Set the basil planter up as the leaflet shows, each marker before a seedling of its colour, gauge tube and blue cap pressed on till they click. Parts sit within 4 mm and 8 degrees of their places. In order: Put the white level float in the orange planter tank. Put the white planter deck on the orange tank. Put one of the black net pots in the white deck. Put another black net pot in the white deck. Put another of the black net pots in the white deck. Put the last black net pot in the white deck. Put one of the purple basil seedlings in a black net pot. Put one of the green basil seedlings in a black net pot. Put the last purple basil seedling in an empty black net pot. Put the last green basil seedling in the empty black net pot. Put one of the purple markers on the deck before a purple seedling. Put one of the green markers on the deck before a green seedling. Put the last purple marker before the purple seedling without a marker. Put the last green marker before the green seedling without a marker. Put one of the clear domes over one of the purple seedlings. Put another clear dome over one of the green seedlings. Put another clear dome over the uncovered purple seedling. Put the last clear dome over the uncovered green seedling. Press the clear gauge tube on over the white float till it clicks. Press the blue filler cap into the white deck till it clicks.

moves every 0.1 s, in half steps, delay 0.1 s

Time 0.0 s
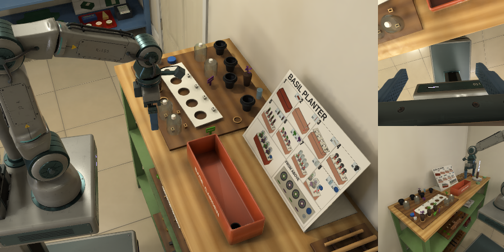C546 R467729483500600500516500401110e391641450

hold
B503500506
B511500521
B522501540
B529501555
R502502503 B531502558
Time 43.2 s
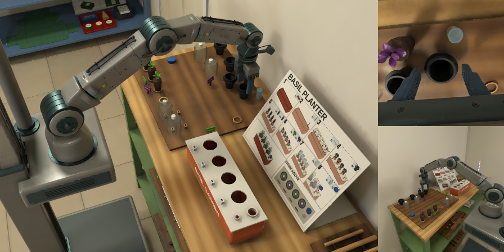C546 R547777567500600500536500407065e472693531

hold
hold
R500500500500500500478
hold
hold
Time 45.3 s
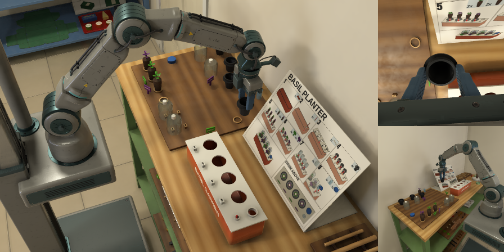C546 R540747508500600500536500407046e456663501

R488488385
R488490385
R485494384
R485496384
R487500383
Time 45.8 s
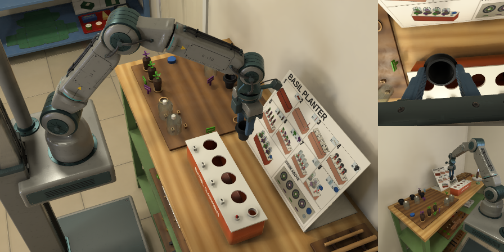C546 R536745478500600500536500407046e453661489

R488502385
R488508385
R486512386
R486522386
R486530395
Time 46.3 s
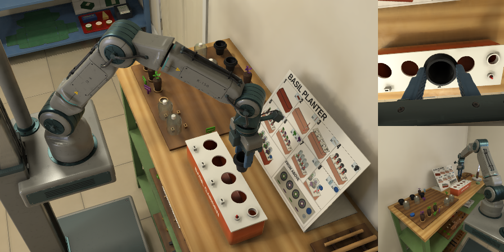C546 R532748448500600500536500407046e454663477

R491540424
R495542459
R498528485
R500510496
hold
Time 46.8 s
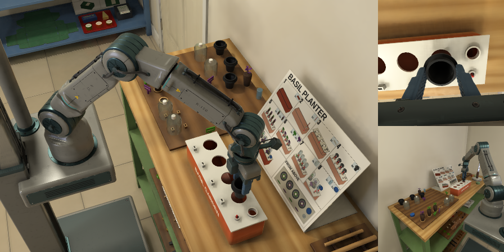C546 R531756437500600500536500407046e456667471

R498500501
hold
R500502500
R497522499
R495542499
R495548499
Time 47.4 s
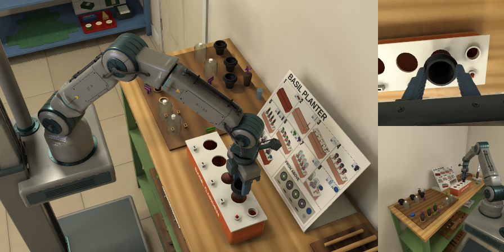C546 R530759437500600500536500407046e457667471

R498542501
R501534502
R500526500
R500514500
hold
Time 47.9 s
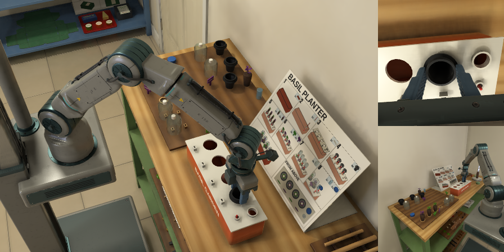C546 R530768437500600500536500407046e459670470

hold
R500500500502500499514
R500500500502500499512
hold
hold
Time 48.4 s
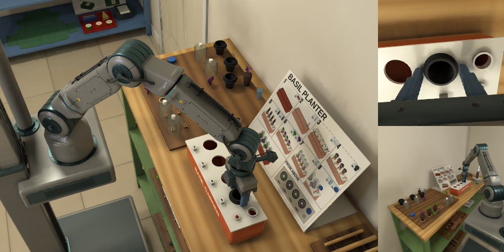C546 R530768437500600501536501407058e459670470

R499494503
R499474510
R500452525
R501448559
R503458590
R502470609
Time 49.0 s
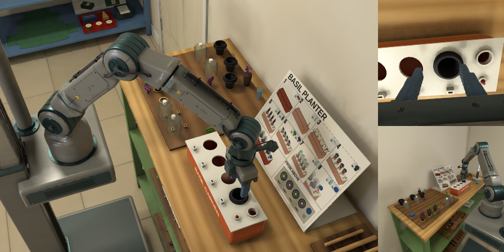C546 R530760445501600501536500407058e455664476

R502478612
R502486612
R503490611498500501503
R503492611
R503494614
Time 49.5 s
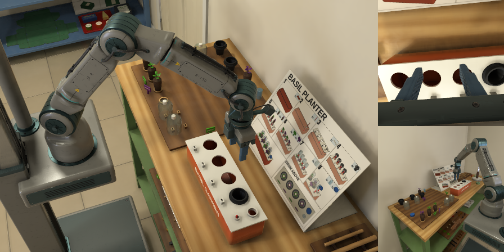C546 R531755475500600500536499407061e452660489

R503496614
R503498614
R502498612
R502500612502500499503
R502504612
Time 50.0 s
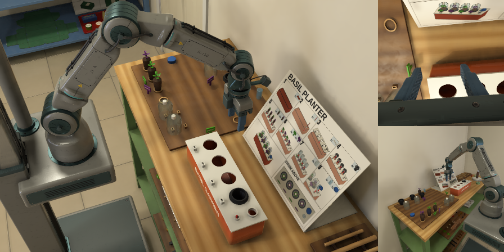C546 R532754504500600500536500407062e452660501

R503506614
R503506614
R503508614
R503510611
R503512611
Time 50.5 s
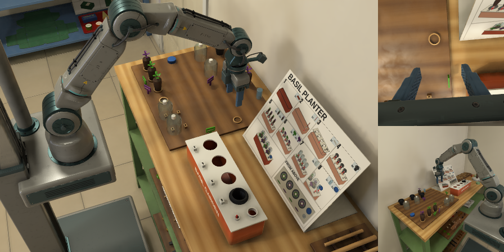C546 R533756534501600500535500406064e455665513

R503514611
R502516612500498500500
R502522612
R502526609500500500500
R502534605
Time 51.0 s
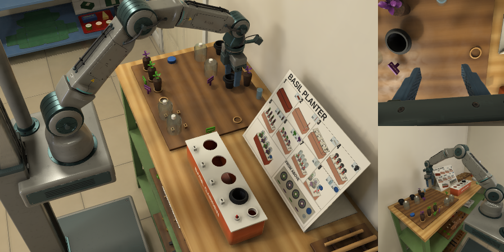C546 R534760563500600500536500407064e460675528

R503540597
R502544572
R501542543
R501526518
hold
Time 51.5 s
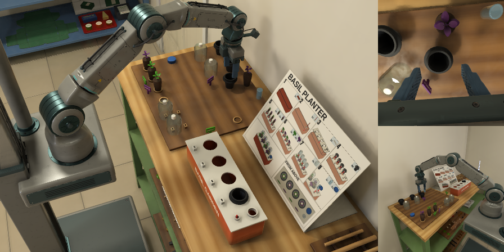C546 R535770582500600499536499407064e464687538

hold
hold
hold
hold
R500518500
R500534500
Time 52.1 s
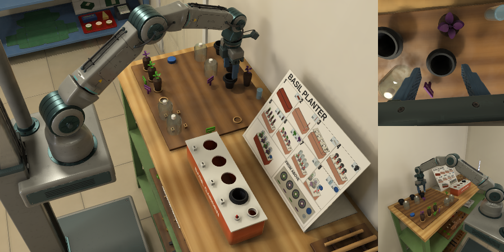C546 R535771582501600500536500407064e464687538

R500538500
R499528498
R499514498
hold
hold
